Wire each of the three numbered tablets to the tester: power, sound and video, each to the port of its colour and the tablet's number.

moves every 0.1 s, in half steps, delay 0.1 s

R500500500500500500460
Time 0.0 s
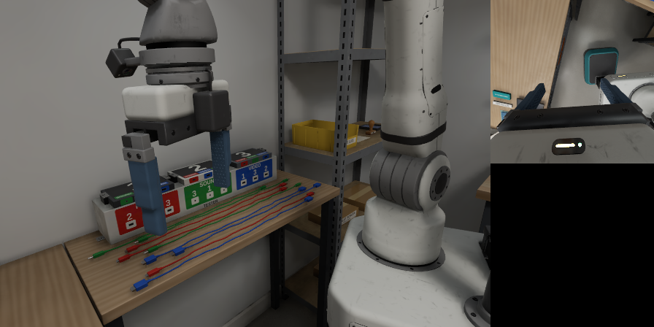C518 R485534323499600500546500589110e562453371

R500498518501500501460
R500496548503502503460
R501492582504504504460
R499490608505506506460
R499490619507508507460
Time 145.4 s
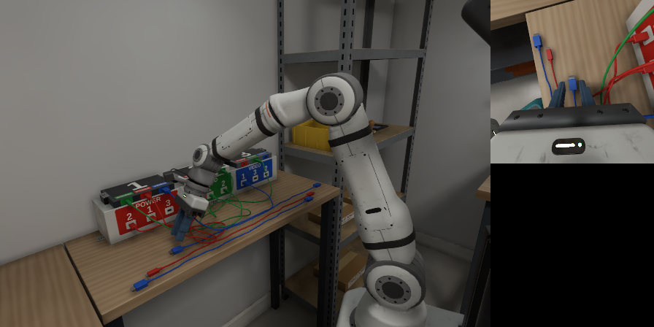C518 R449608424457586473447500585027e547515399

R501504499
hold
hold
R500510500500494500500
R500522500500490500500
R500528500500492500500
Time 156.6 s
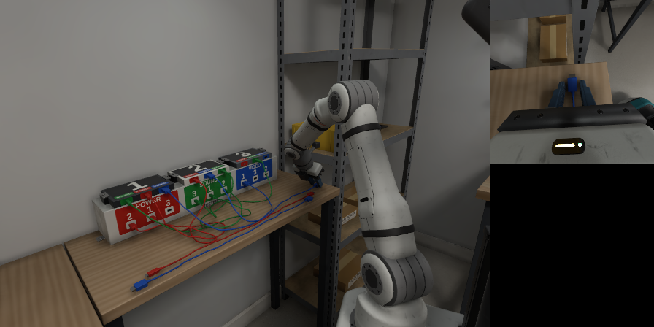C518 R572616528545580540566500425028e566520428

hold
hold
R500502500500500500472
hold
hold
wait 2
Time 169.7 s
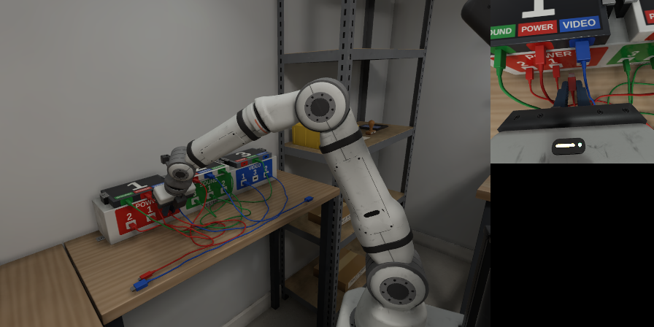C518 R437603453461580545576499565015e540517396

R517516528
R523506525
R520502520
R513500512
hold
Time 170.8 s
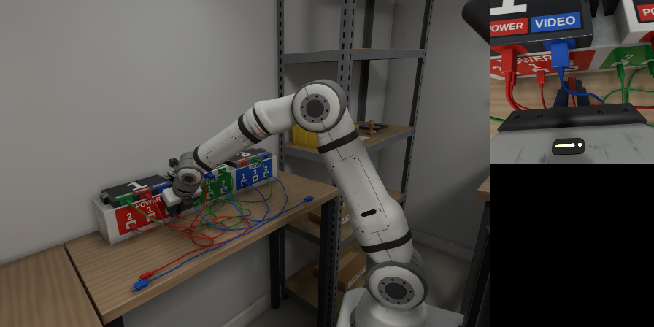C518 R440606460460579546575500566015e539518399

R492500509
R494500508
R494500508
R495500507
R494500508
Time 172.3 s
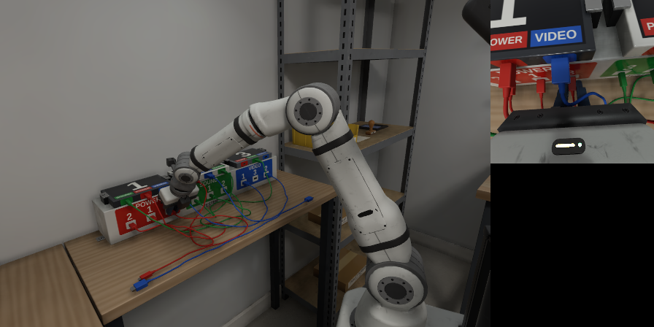C518 R437606464460579547576500566015e536520401

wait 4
R501500499500498500510
R501500499500498500507
hold
hold
hold
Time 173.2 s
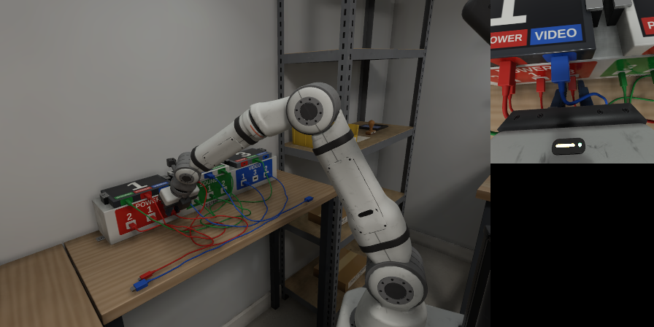C518 R437607463459579546575500566022e537519401

hold
R506488492
R517466477
R528438459
R532418445
R529412434500496497500
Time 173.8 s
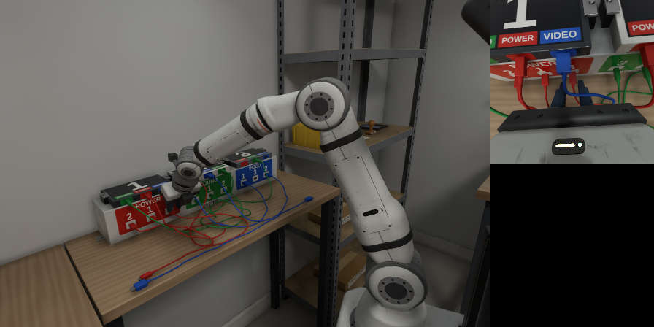C518 R441600459459578546575500566022e543516397

R523416426500486497500
R513432424500472497500
R502452424499460496500
R492472427499452496500
R486484430499448496500
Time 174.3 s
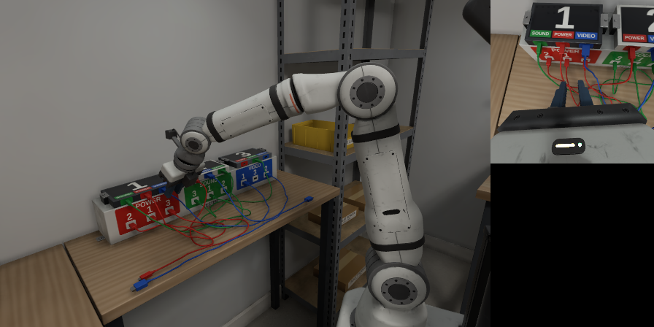C518 R446580439453579538561498579022e559510388

R486492433499448496500
R483498435499448496500
R482502438500448494500
R481504439500448494500
R482506438499448496500
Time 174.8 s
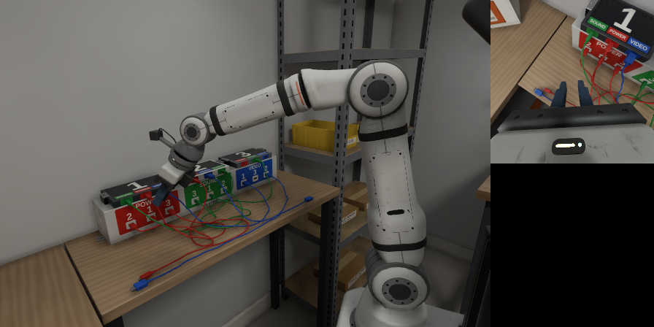C518 R441578421444582513517496598022e561510387

R484512440499448496500
R485522444499450496500
R486532448498450494500
R489544454499448496500
R492558464499448496500
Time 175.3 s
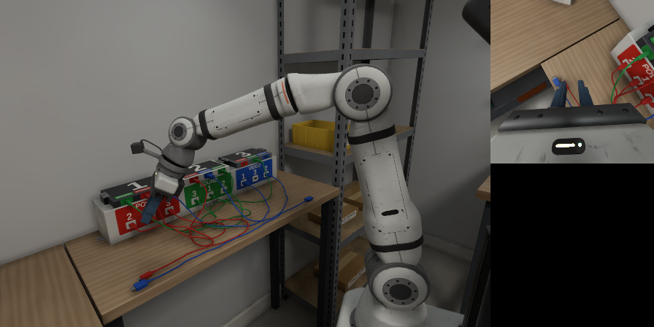C518 R437583405449585486470498595022e554511388

R497574476500450494500
R499588487500454494500
R500586494500466497500
R501572499500484500500
R501548499500496500500
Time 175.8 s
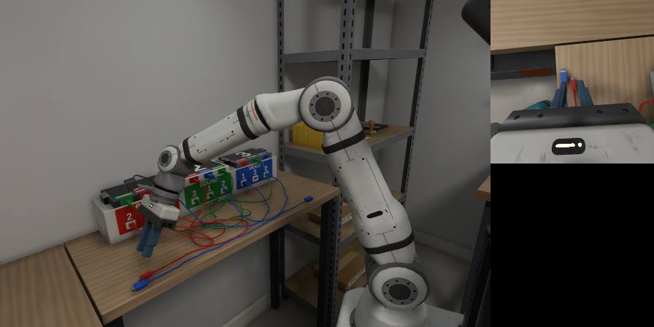C518 R436603399463587466433500574022e540517393

hold
R500504500
hold
hold
R500510500500496500500
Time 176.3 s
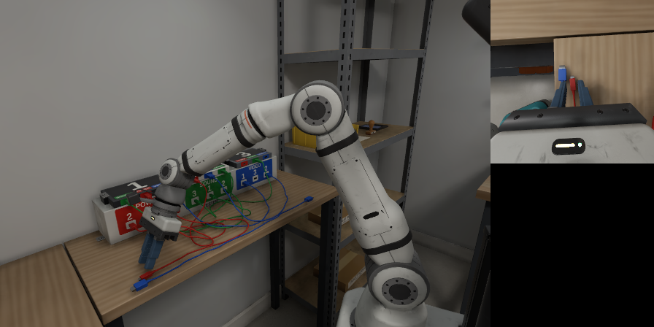C518 R436609399464587466431500573022e537518394

R500522500500492500500
R500528500500494500500
R500524500
R500520500
R500516500
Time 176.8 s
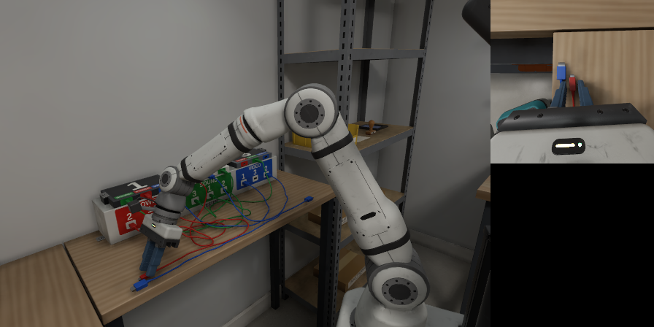C518 R436615399465587464428500570022e534520395

hold
hold
hold
R500502500500498500478
hold
hold
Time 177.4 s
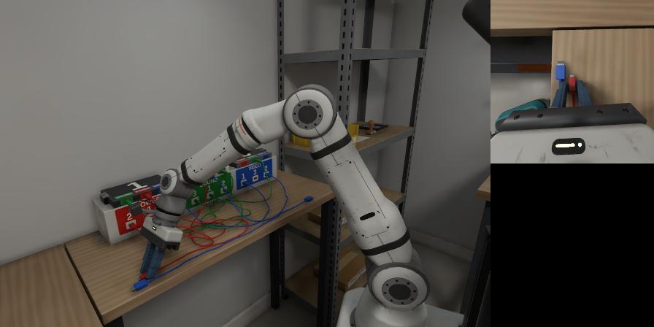C518 R436616399465586464428499569015e533520395

hold
hold
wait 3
R511476509
R521446521499502499500
R532416533500508500500
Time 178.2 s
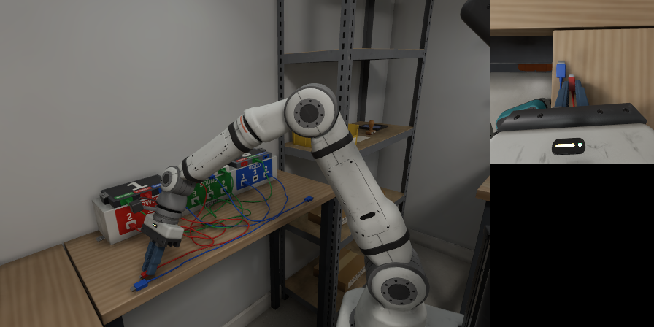C518 R437613400465586464428500570012e535519395

R536404540500516500500
R541400546500524500500
R545404554500530500500
R551420567500536500500
R559440579500538500500
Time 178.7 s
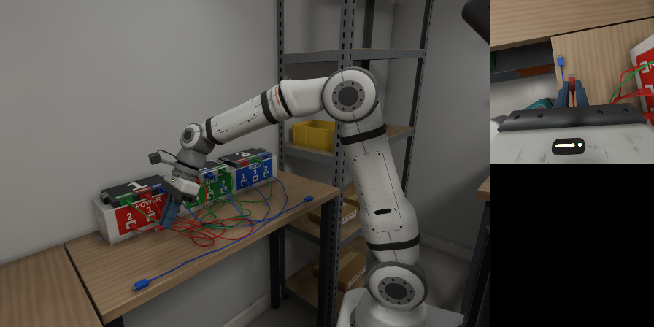C518 R448588413458586472444500583012e552512393

R564464590501540501500
R566482596501542501500
R568494598500546500500
R568500600501548499500
R569502602501548499500
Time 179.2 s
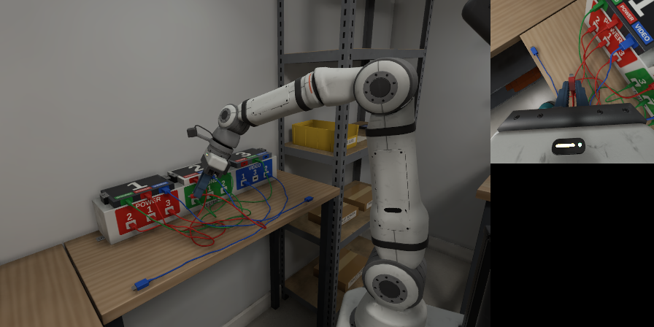C518 R466581438449586491481500598012e567509389

R570502603501548501500
R570502603501548501500
R569500602501548499500
R569502602501548499500
R570502603501546501500
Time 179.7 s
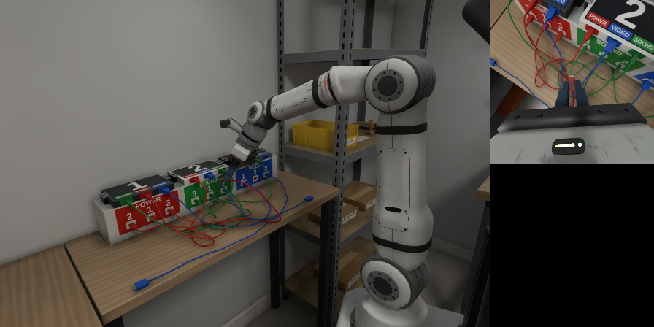C518 R486580466450585514526499597012e573508388

R572502602501544501500
R570502603500544500500
R567504606501542499500
R560508607501538499500
R536516610500534500500
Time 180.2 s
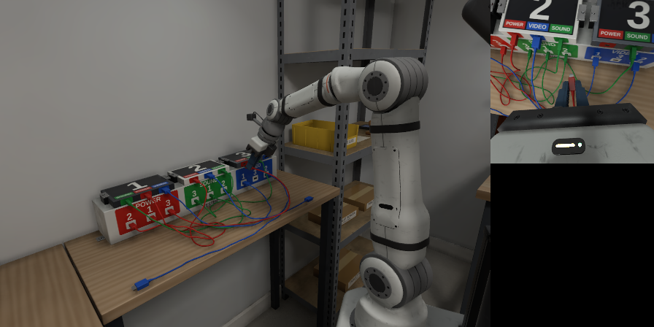C518 R505581493458585533562500579012e572509394

R508526608500530500500
R482532585501518499500
R473526554503508500500
R479514524
R491506508
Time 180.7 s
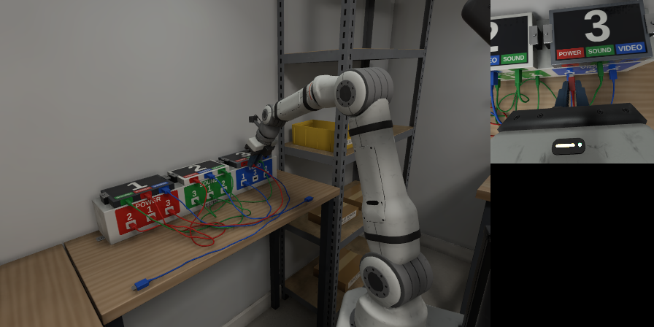C518 R505587515465585540575500566012e565513410

hold
hold
R497500503
R494500505503500500500
R492500509504500502500
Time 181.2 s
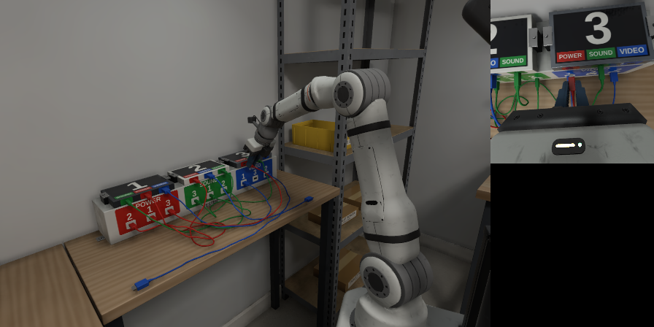C518 R504587516465584541575500566012e564514411

R492500509
R494500508501500501500
R493500507
R493498507
R493500507
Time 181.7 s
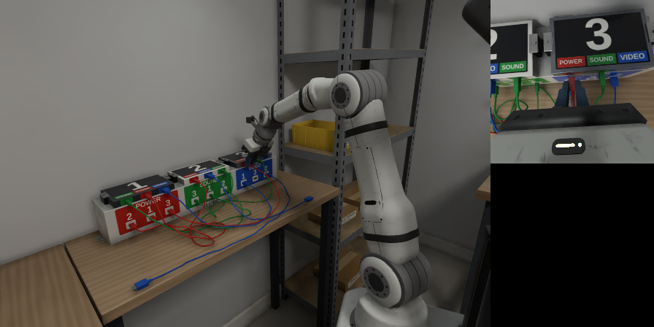C518 R502587518464583542575499566012e563514413

R492500509
R491500511
R488502513
R489502512
R489502512
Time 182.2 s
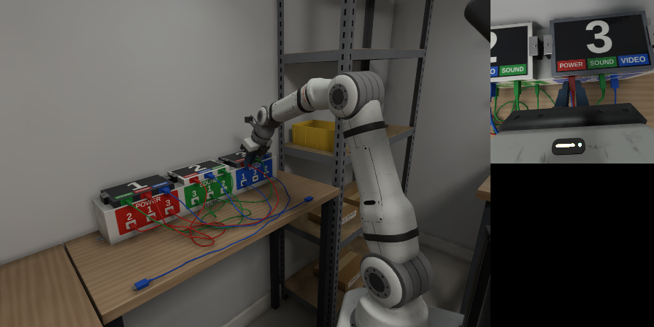C518 R501587519465584541575499566012e562515415

hold
hold
R495500507
R499500501
R499498501
hold
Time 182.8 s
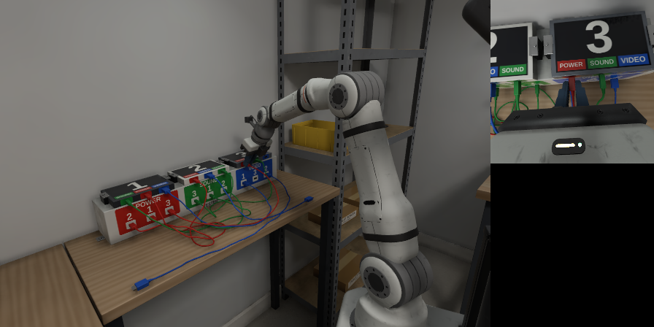C518 R501587519464584542575499566012e562515414

R499498501
hold
R500500500500500500500
hold
hold
hold
R500500500500500500515
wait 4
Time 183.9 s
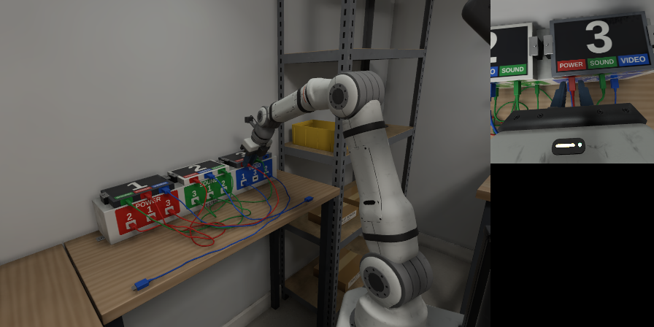C518 R501587519464584542575499566026e562515414

hold
R501498499
R515488484501502501500
R533474465501508501500
R554466452503524500500
R568470450501540499500
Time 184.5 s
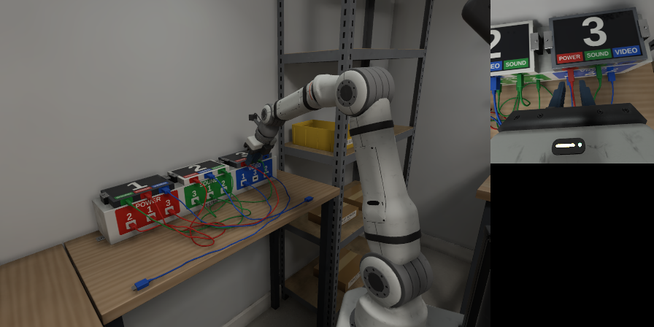C518 R506584514466583544579499562027e565513409

R573478456501550499500
R574484466501552499500
R572490473501552499500
R571494477501552499500
R569498481503552500500
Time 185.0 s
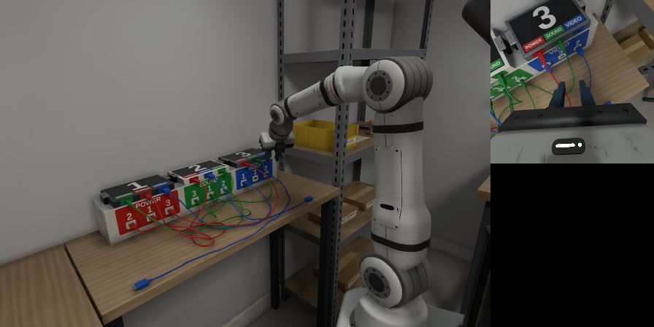C518 R525579504490582556598498520027e573509392

R569500484503552500500
R569502484501552499500
R568504483501552499500
R568514483501552499500
R565526483503552500500
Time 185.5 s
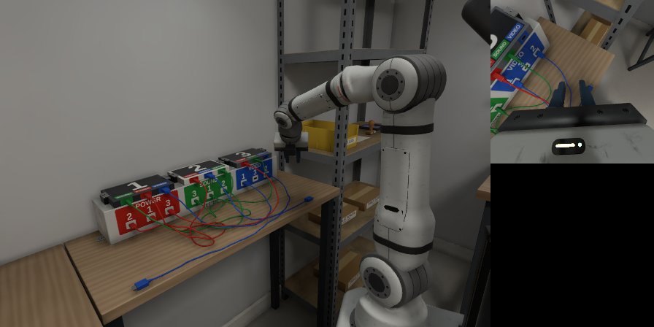C518 R544580499518581556596498472027e576508387

R555546486503552500500
R545562487501552499500
R527582492500550500500
R513596494503546500500
R504590496501530499500
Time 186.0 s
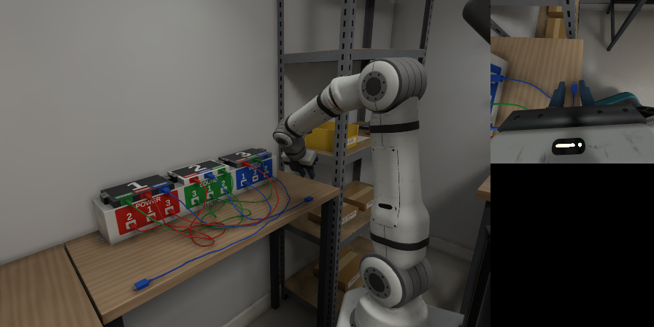C518 R556596496542580543572500431027e572509394

R501570499500512500500
R501538499
R500514500
hold
hold
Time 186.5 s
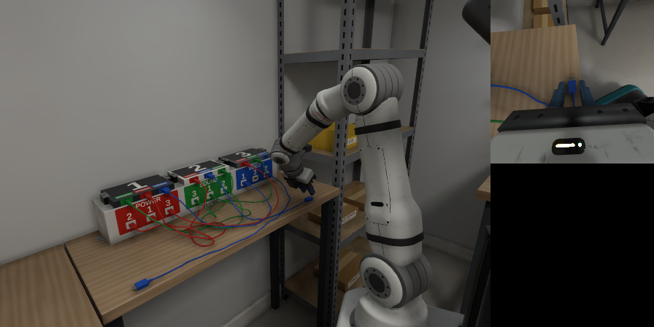C518 R556609495546580540566500425027e567511404

R500510500
R500522500499498501500
R499528501
R500526500
R499520499
